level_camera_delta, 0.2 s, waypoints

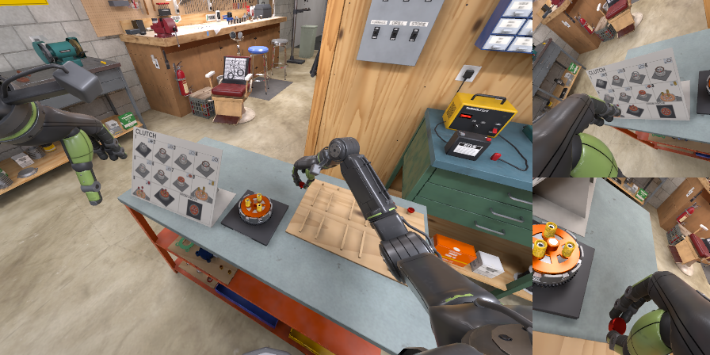R 132 513 529, 0 100 0, -70 0 71, 14, tips 15 32 124, 24 59 126, 6 63 125, -10 43 56, -22 42 51. L -277 231 264, 0 100 0, 22 0 -97, 96, tips 15 12 123, 21 -106 124, 4 -106 125, -13 -107 122, -28 -104 102. Base. Camera 657, 0 67 74, 100 0 0

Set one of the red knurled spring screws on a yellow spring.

R444500494500489501486t501510497i499494498m500496498r500500500l500500500 L500500500 B500500500
